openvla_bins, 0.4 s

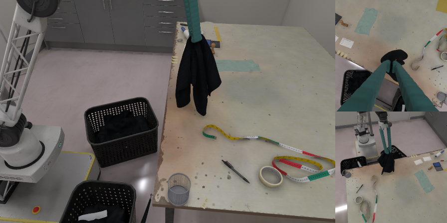R 122 -340 957, 22 67 71, 26 66 -70, 5. Camera 1617, 1 -73 -68

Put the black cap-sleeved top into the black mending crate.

66 107 166 131 123 133 6
